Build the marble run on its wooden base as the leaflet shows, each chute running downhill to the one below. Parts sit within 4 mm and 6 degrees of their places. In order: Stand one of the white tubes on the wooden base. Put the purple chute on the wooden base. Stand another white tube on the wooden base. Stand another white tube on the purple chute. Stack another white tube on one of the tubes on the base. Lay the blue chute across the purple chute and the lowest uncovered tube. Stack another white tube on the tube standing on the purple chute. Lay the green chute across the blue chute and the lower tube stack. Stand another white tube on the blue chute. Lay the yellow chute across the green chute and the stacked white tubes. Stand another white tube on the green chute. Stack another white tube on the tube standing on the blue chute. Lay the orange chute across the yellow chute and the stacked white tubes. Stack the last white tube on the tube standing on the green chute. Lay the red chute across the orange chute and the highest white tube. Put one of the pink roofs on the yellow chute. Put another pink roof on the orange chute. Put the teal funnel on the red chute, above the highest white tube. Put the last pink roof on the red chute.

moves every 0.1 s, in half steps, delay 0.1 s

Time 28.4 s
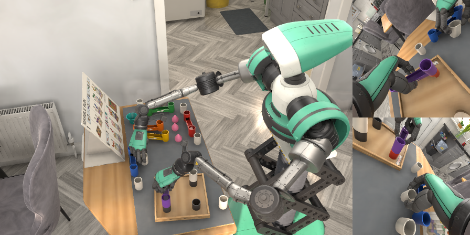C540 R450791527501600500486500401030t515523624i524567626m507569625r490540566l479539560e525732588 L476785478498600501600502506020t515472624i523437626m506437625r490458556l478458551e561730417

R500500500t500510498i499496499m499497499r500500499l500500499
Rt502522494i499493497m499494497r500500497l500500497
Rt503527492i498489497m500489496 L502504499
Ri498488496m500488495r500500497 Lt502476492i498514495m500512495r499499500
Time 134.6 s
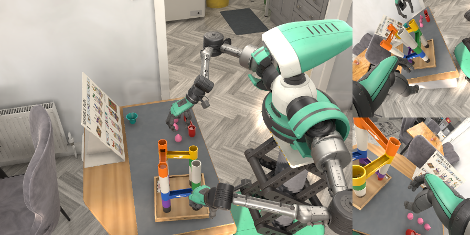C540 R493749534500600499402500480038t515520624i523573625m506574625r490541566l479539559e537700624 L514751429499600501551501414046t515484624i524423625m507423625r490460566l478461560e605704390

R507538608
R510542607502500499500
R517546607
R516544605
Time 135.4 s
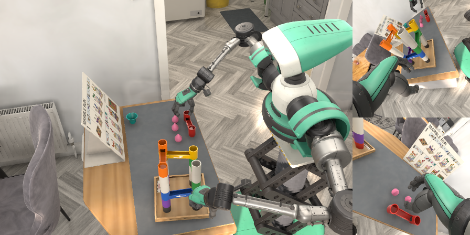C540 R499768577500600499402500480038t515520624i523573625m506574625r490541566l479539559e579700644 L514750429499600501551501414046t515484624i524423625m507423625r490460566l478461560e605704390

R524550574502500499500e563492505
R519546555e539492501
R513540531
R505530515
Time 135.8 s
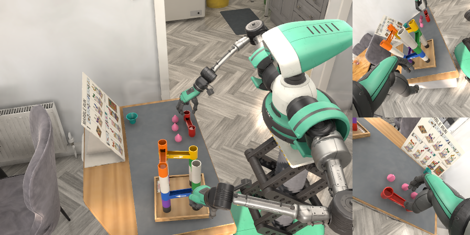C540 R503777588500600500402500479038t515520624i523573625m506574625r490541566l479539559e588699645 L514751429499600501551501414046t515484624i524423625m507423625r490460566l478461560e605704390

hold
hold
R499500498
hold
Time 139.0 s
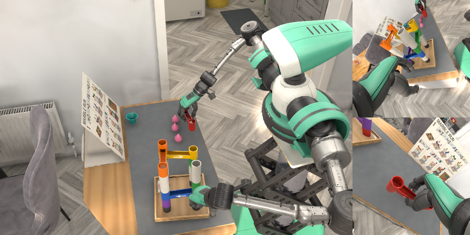C540 R502773575500600499406500465020t516529624i524564625m506564625r490541558l479540552e580700644 L514750429499600500551501414046t515484624i524423625m507423625r490460566l478461560e605704390

R492426412499466498500
R491428410500466500500
R490432408500466500500
R490434408500466500500
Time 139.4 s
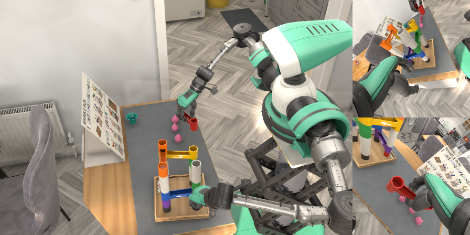C540 R501758556500600500417500444020t516529624i524564625m506564625r490542556l478541551e567701642 L514751429499600500551501414046t515484624i524423625m507423625r490460566l478461560e605704390

R492434405500466500500e415492471
R492436405500466500500e414484463
R492438405500466500500e413478452
R493442403499466498500
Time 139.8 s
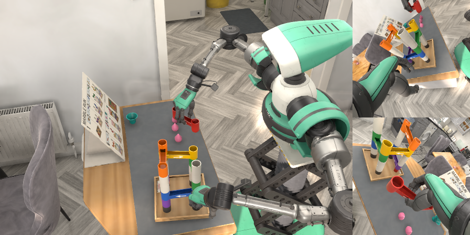C540 R499745537501600501434501425020t516529624i524564625m506564625r490542556l478541551e550698634 L513750429499600500551501414046t515484624i524423625m507423625r490460566l478461560e605704390

R490440402498466501500
R490440402498464501500
R492442401498466501500
R492446401500466500500
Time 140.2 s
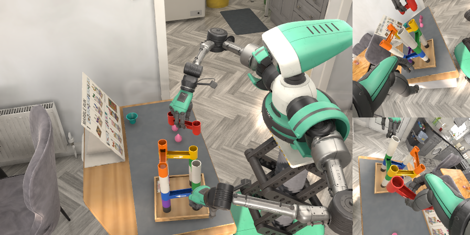C540 R498734517501600501454501411020t516529624i524564625m506564625r490542556l478541551e533695619 L513751429499600500551501414046t515484624i524423625m507423625r490460566l478461560e605704390

R492446401500466500500e440474415
R492448399498466501500
R491450397498466501500
R491452397498466501500
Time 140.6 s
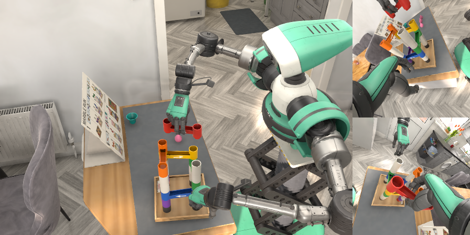C540 R496723497501600501477501403020t516529624i524564625m506564625r490542556l478541551e522690600 L513751429499600500551501414046t515484624i524423625m507423625r490460566l478461560e605704390

R491454397498466501500
R491458397500468500500e475480383
R491464397500470500500e486480384
R493474403499474503500
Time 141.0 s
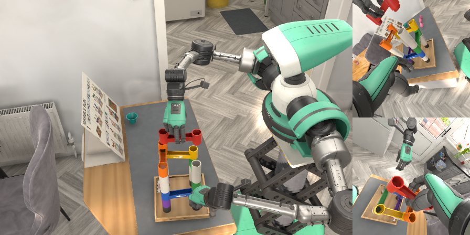C540 R495715475502600502500502400020t516529624i524564625m506564625r490542556l478541551e516687576 L513751429499600500551501414046t515484624i524423625m507423625r490460566l478461560e605704390

R494496424499484503500
R494518449
R496526476498498501500t501524491i498488496r500501499
R497524492
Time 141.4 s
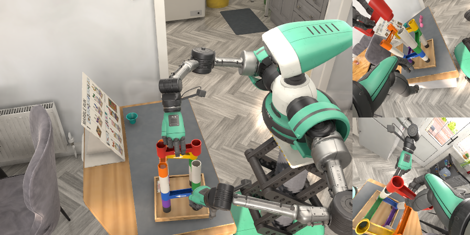C540 R494716463501600501508501400020t516529624i524564625m506564625r490542556l478541551e516688563 L513751429499600501551501414046t515484624i524423625m507423625r490460566l478461560e605704390

R498514501
hold
hold
hold
hold
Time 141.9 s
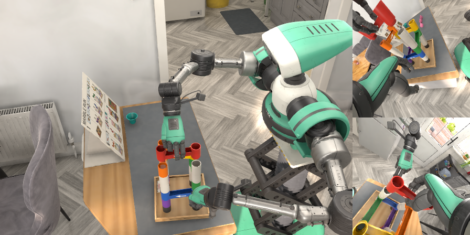C540 R494718463501600501509501400020t515529624i524564625m506564625r490543556l478541551e516689564 L514751429499600501551501414046t515484624i524423625m507423625r490460566l478461560e605704390

R503514501498500501500
R504530501496500499500
R503534501496500499500
R500528500
R500520500498500501500
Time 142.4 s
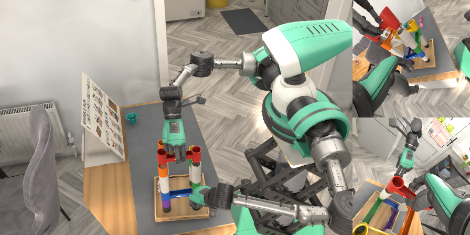C540 R494723463501600498509498400020t515529624i524564625m506564625r490543556l478541551e515693566 L513751429499600501551501414046t515484624i524423625m507423625r490460566l478461560e605704390

R502518499
R500514500e499500504
R500512500
R501510502
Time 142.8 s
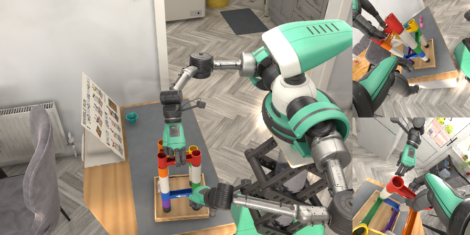C540 R494727463501600498509498400020t515529624i524564625m506564625r490543556l478541551e515694567 L513751429499600501551501414046t515484624i524423625m507423625r490460566l478461560e605704390

R503510501
hold
R500502500
hold
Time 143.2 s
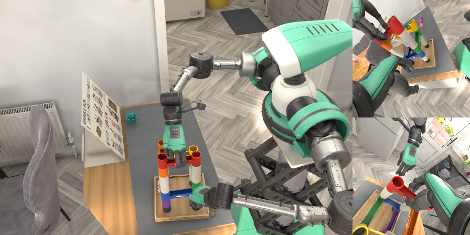C540 R494729463501600498509498400020t515529624i524564625m506564625r490543556l478541551e515694567 L514750429499600500551501414046t515484624i524423625m507423625r490460566l478461560e605704390

hold
Rt501518495i498491498m500490496
R500500500t500506499i499497500m500496499
Rt500499500i500501500m500501500
R500500500t500499500
Rt500499500i501502500m500502500
R500496500t500498500i500503500m500502500
R500486500t500495500i500506500m500507500r500499501l500499501
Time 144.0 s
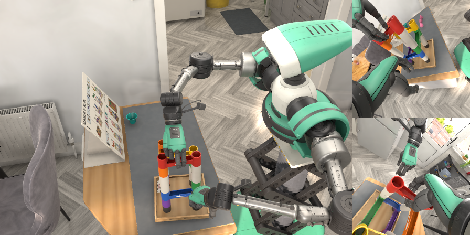C540 R494728463501600498509498400025t515526624i524566625m506566626r490543556l478541551e515694567 L513751429499600501551501414046t515484624i524423625m507423625r490460566l478461560e605704390

R501470502t500498500i500503500m500503500r500498502l500498502
R500454513t500494500i500507500m500507500r500498506l501498503
R499446528t500493500i500507500m500507500l501499505
R496458559500504500500
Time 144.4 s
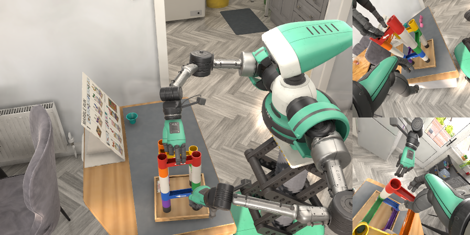C540 R494720466501600498509498400039t515520624i524574625m506573626r490540561l479539555e515691568 L513751429499600501551501414046t515484624i524423625m507423625r490460566l478461560e605704390

R496482589500510500500r500500502e505492585
R494506608500514500500r500500502l500500502e510502607
R494520615502516499500r500500502e518512610
R494534615501516497500r500500502l500500502e523524606
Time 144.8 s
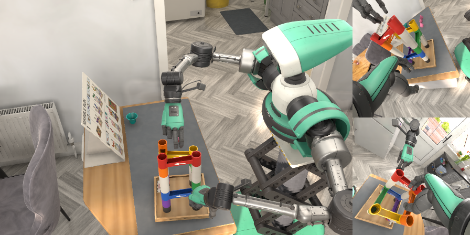C540 R493720485500600498500498400046t515516624i524577625m506577626r490540563l478539558e517692588 L514751429499600501551501414046t515484624i524423625m507423625r490460566l478461560e605704390

R494536613501518497500r500500502e533520605
R493540611501518497500r500500502
R495540610502518499500
R497544610502518499500
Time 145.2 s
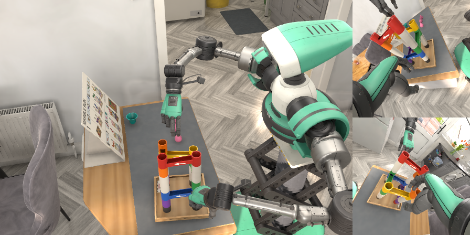C540 R491728508500600498487498401046t515516624i524577625m506577626r490540566l478539559e525696609 L513750429499600501551501414046t515484624i524423625m507423625r490460566l478461560e605704390

R494544608502518499500
R493546606502518499500e563512575
R493546606502516499500e567508569
R493548606502516499500
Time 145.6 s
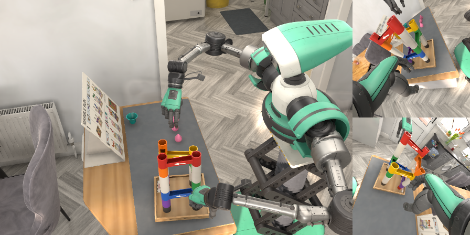C540 R489737530500600498475498403046t515516624i524577625m506577626r490540566l478539559e538700625 L513751429499600501551501414046t515484624i524423625m507423625r490460566l478461560e605704390

R494548608502518499500
R495552606502518499500
R495552606502518499500
R495552604501518497500
